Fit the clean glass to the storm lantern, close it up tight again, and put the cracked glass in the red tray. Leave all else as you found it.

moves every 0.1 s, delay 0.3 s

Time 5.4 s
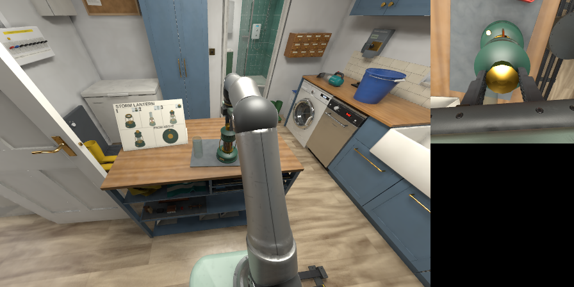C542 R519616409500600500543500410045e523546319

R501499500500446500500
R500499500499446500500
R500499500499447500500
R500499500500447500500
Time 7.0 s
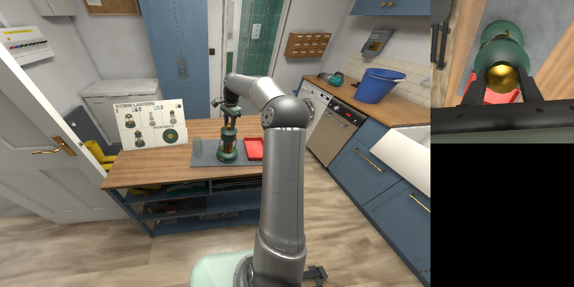C542 R519615409500600500439500579045e541547321

R500499500500454500500
R501499500500463500500
R501499500500479500500
hold
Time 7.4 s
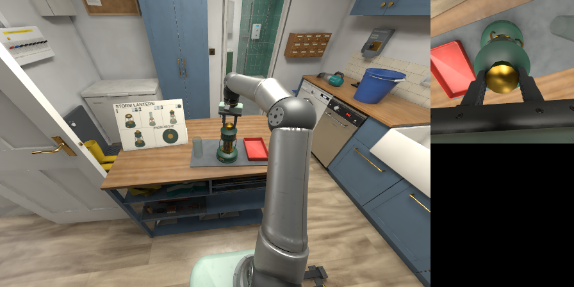C542 R519615409500600500401500510045e545548322

hold
R500499500500500500512
hold
hold
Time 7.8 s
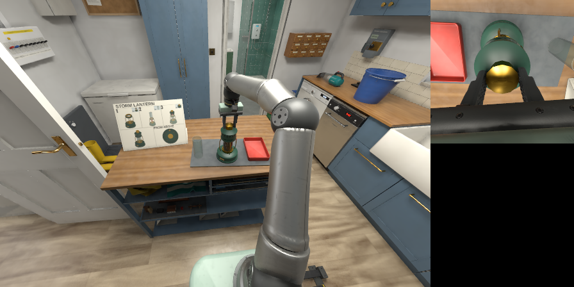C542 R519615409500600500401500484045e548549323

hold
R500501500500503500500
R500501500500516500500
R500500500500530500500
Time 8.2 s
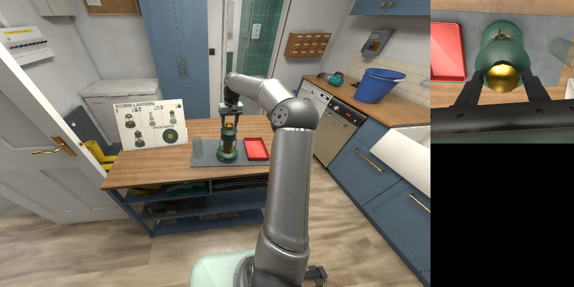C542 R519615409500600500401500484057e547549323

R500500500500542500500
R500500500500551500500
R500500500500553500500
R499499500500553500500
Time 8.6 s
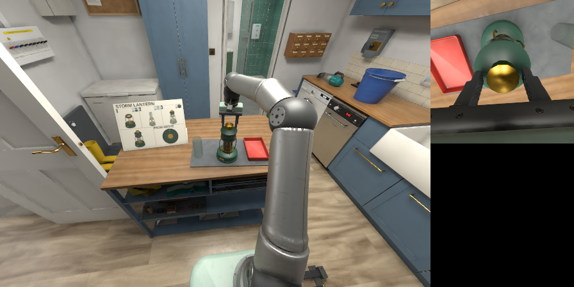C542 R520615409500600500401500517057e546549322

R500500500499554500500
R500500500500554500500
R500500500500554500500
R500500500500553500500
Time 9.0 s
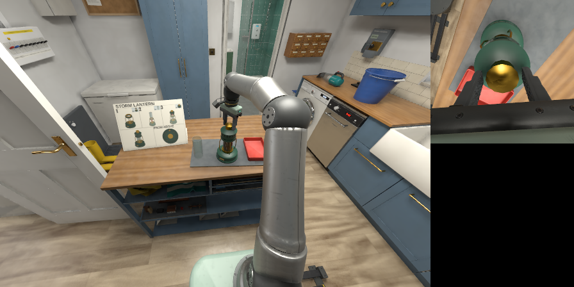C542 R519615409500600500445500584057e541547321

R500500500500554500500
R500500500500554500500
R500500500500554500500
R500500500499553500500
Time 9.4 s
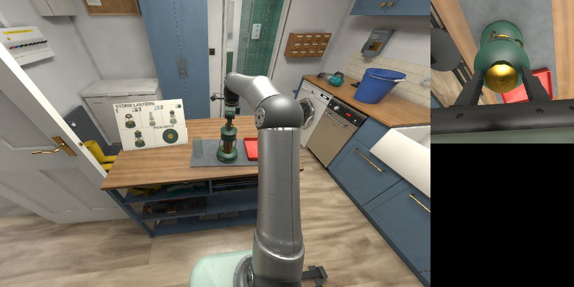C542 R520615409500600500525500597057e537546320

R500500499499553500500
R500500500500554500500
R500500500500554500500
R500500500500553500500
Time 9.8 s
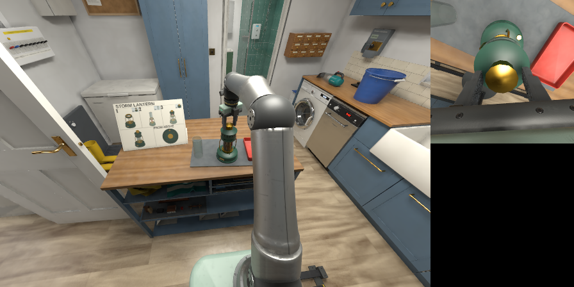C542 R519615409500600500589500546057e532546320

R500501500500553500500
R500500500500554500500
R500500500500554500500
R500500500500554500500
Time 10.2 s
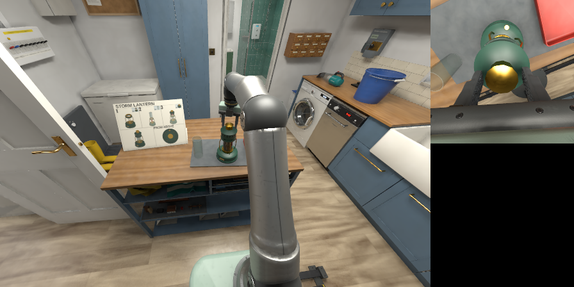C542 R519615409500600500594500465057e528546319

R500500500500554500500
R500500500500553500500
R500500500500553500500
R500500500500554500500
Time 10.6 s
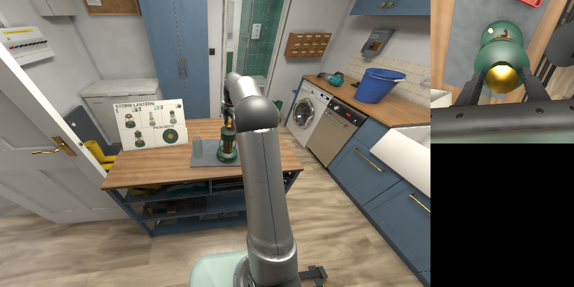C542 R519615409500600500536500407057e523546319

R500500500500554500500
R500500500500554500500
R500500500500554500500
R500500500500552500500
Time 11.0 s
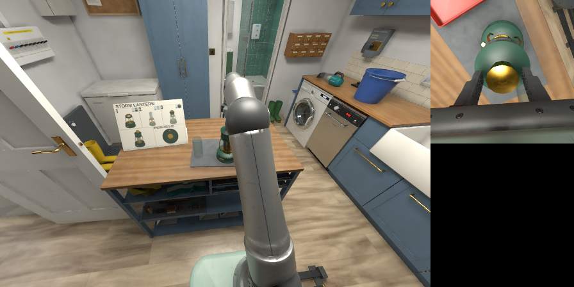C542 R519615409500600500455500410057e519547319

R500500500500544499500
R500500500500533499500
R499500500500520500500
R500500500500510500500
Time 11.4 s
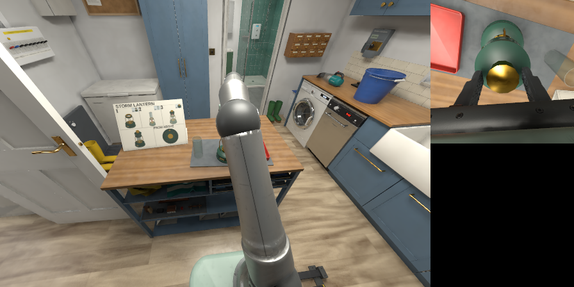C542 R520615409500600500405500470057e514548319

hold
hold
R500500500500500500476
hold
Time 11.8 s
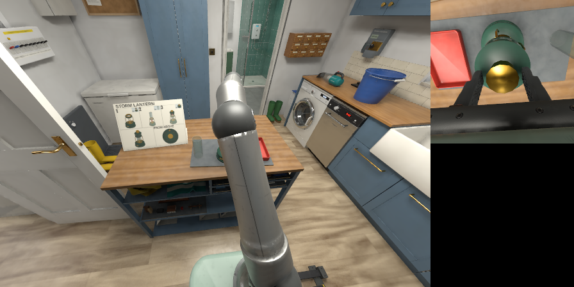C542 R519615409500600500400500497057e512549319

hold
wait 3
R500500500500484500500
R500500500500468500500
R501500500500457500500
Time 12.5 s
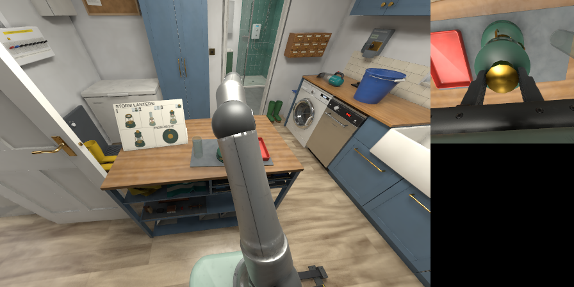C542 R519615409500600500400500498045e512549319

R500500500500450500500
R500500500500447500500
R500500500499446500500
R500500500499446500500
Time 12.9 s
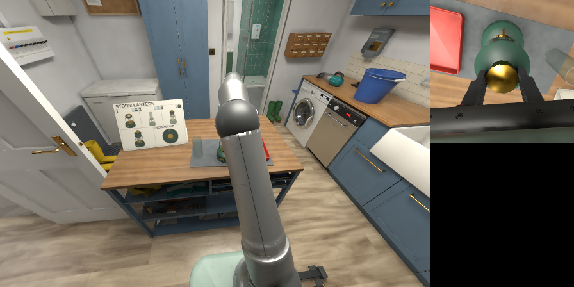C542 R519615409500600500410500456045e514548319

R500500500500446500500
R500500500499447500500
R500500500499447500500
R500500500499446500500
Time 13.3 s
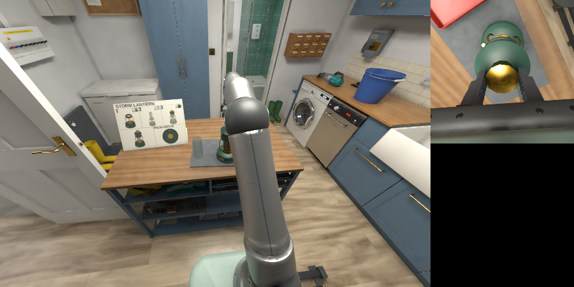C542 R519615409501600500472500404045e519547319

R500500500499446500500
R501500500499446500500
R501500500499447500500
R500500500499447500500
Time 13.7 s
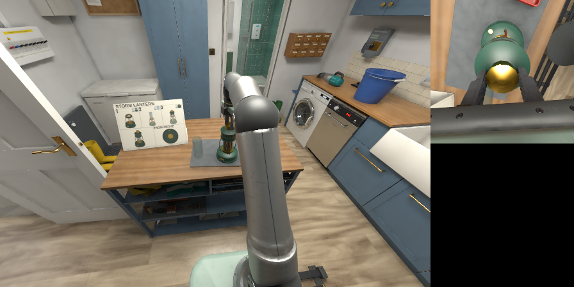C542 R519615409500600501552500415045e524546319

R500500500499446500500
R500500500500446500500
R501500500500447500500
R501500500500446500500
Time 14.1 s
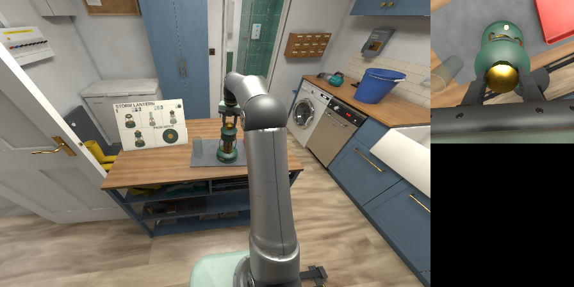C542 R519614409500600500598500481045e528546319

R500500500500446500500
R500500500500447500500
R500500500500446500500
R500499500500446500500
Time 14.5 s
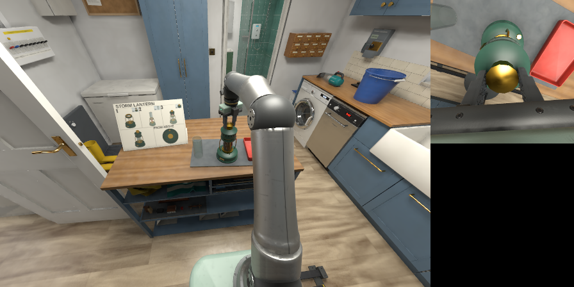C542 R519614409500600500579500561045e533546320

R500499500500447500500
R500499500500447500500
R500498500500446500500
R500498500500446500500
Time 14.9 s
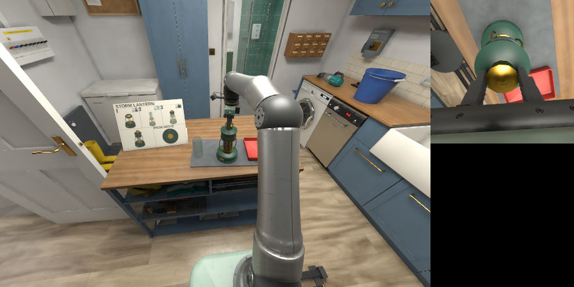C542 R519614409500600500508500600045e537546321

R500497500500446500500
R500497500500447500500
R500497500500448500500
R500497500500454500500
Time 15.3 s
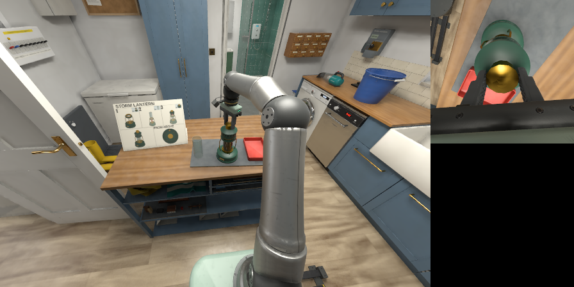C542 R519614409500600500432500573045e541547321

R500497500500463500500
R500498500499479500500
hold
hold
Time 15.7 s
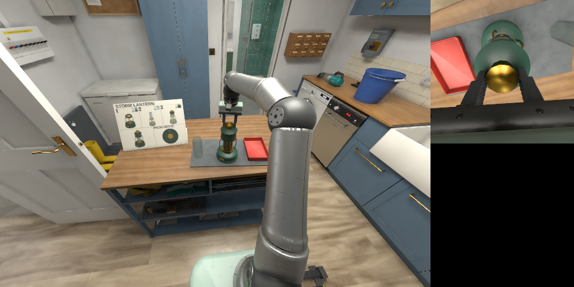C542 R519613409500600500400500504045e546548322

hold
R500488500
R500476500500501500500
R496470502500507500500
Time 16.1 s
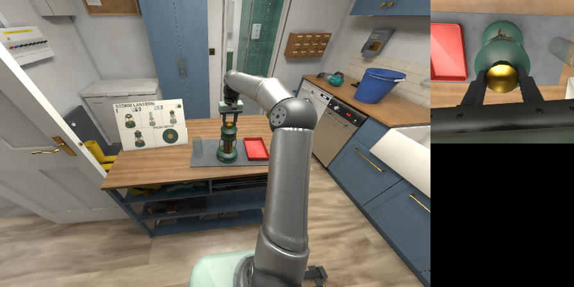C542 R519613409500600500401500485045e547549323

R492473506500516500500
R484486511500531500500
R478499516500545500500
R475505518500551500500
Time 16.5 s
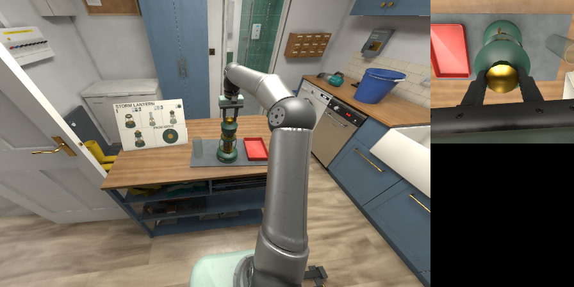C542 R519604409500600500401500490045e545549323

R474506518500552500500
R475506517500551499500
R476510517500551499500
R480519514501552500500
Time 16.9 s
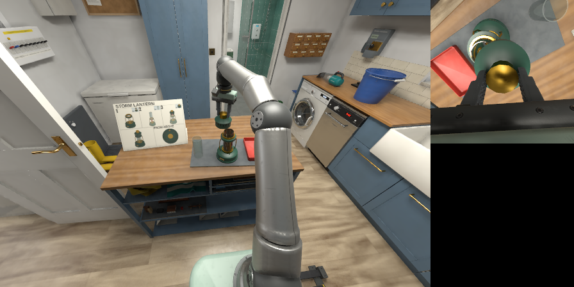C542 R510602415500600499413500550045e535555330

R484527511501552500500
R487534509500552500500
R488539508500552500500
R491540506500551500500
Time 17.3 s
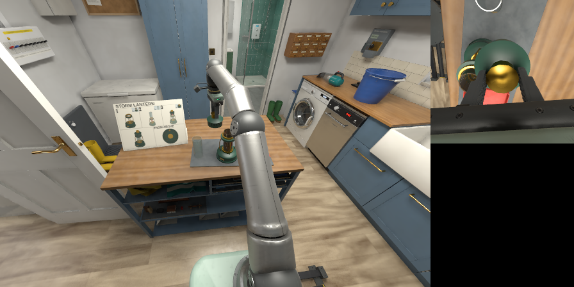C542 R500607423500600500476500597045e524566337

R493540505500551500500
R495541504500552500500
R498541502501550500500
R500542500501540500500
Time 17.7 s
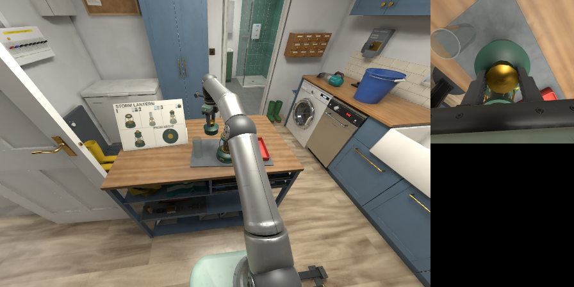C542 R494624426500600500553500585045e520571340

R500541499500528500500
R500534500500514500500
R500524500
R500516499
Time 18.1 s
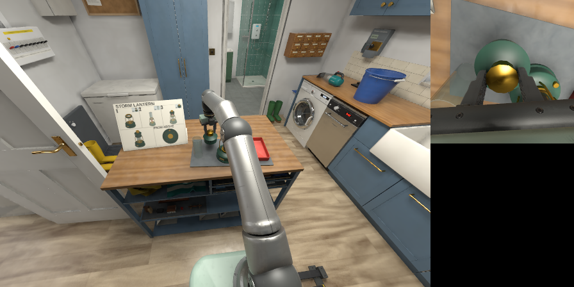C542 R493643427500600500596500528045e517573341

R500512500
R500505500
R500502500
hold
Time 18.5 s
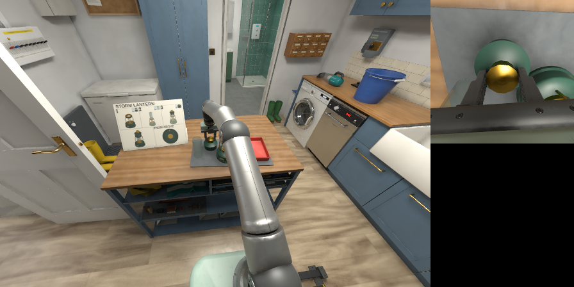C542 R493655427500600500599500516045e517576342

hold
R500502500500500500525
hold
hold
hold
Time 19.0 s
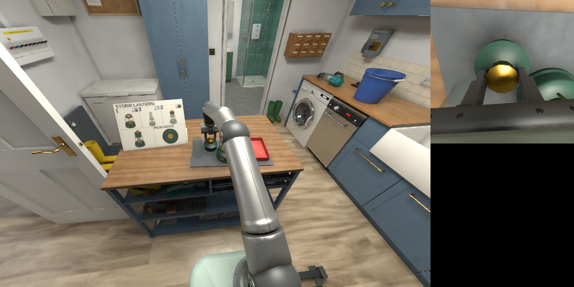C542 R493656427500600500599500516045e517577343

R500491500
R500477500
R500464500
R500456500
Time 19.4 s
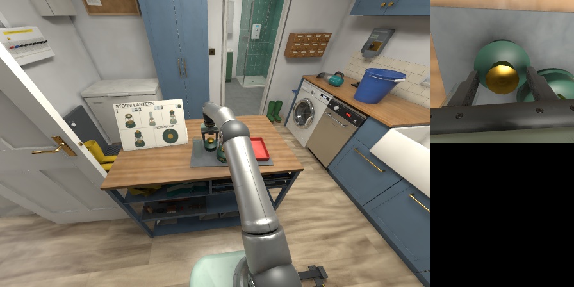C542 R493657427500600500599500516070e517577343

R500451500
R500449500
R504452497
R512457491500501500500
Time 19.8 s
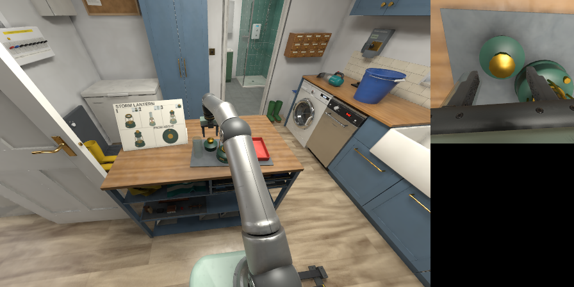C542 R493642427500600500599500516070e517573340

R523469484500502500500
R534486476
R540498472499502500515
R541501471
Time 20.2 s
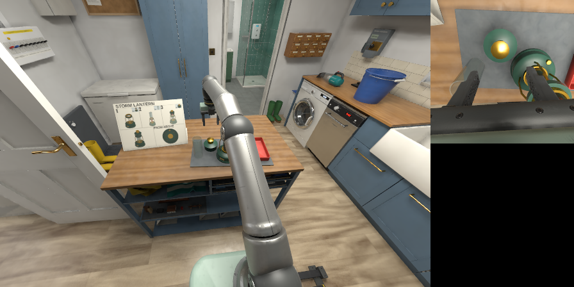C542 R495621425500600500599500515070e518568338

R534502476500502500500
R525501482
R515501490
R506501497
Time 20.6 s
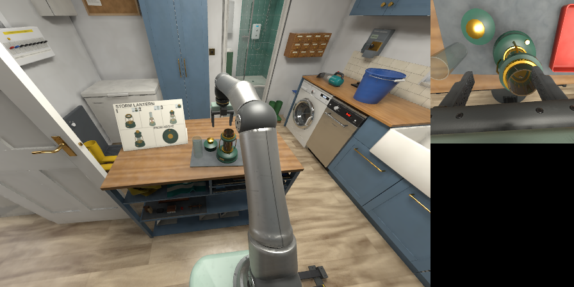C542 R512617414500600500599500513085e528551325

R501500499
hold
hold
R500509500500500500488
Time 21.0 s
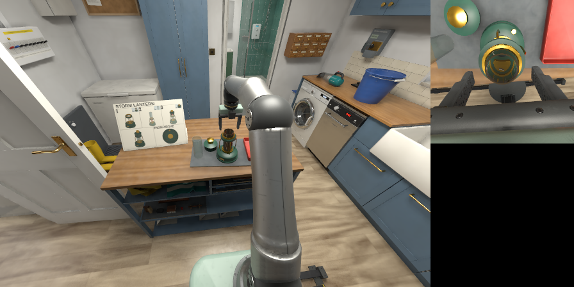C542 R519618409500600500599500511085e531546320

R500519500e503503504
R500521501e503503505
R500517500e501503504
R500509500e500501502
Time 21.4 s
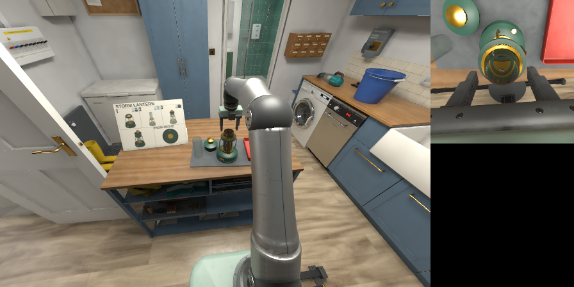C542 R520621409500600500599500511073e531546320

Re500501501
hold
R500500500500500500479
hold
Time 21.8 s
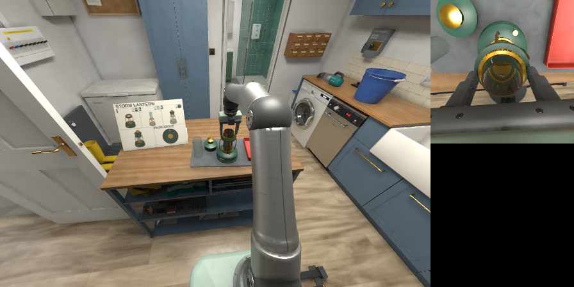C542 R519627409500600500599500511073e532547321

hold
hold
R500500500500500500496
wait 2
R500486500500500500490
R500470500
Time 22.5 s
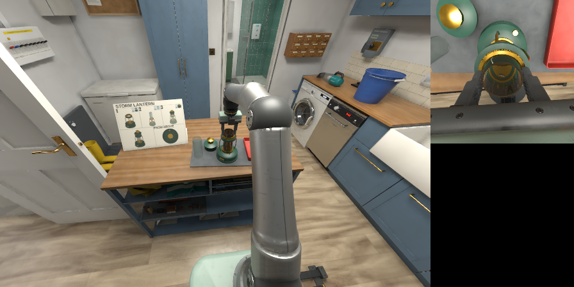C542 R519626409500600500599500511056e532547321

R500460499
R500456500
R500455500
R500455500
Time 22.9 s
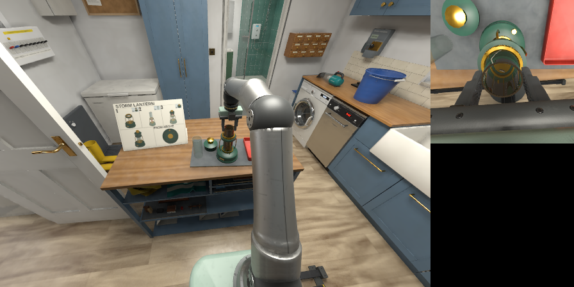C542 R519618409500600500599500511056e532546320

R501455501
R506459502500501500500
R522475505500504500500
R538491509500507500500
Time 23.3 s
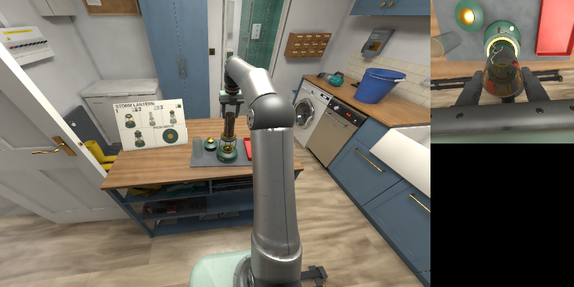C542 R520597409500600500599500511056e532545319

R547501512500508500500
R548506512500508500500
R548508512500508500500
R547511511500509499500
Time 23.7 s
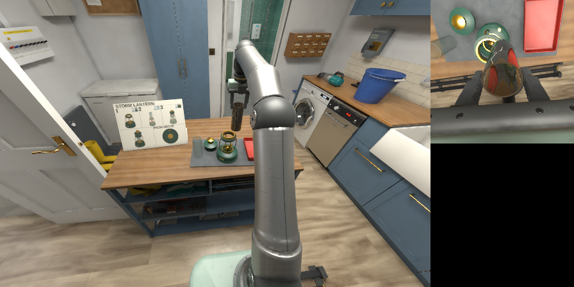C542 R532588412500600500600500504056e534548323

R543519510500508499500
R537528509500506500500
R527538507500504500500
R517545504500503500500
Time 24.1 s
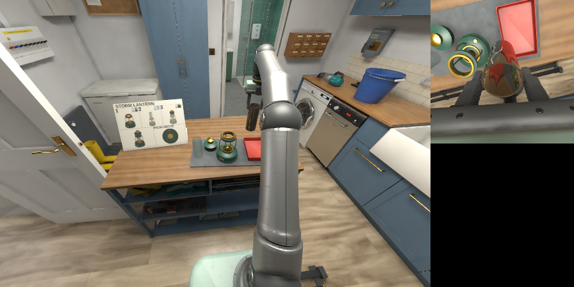C542 R553593417500600500600500491056e543555329

R510546502500502500500
R508544502
R506535501500501500500
R503524500
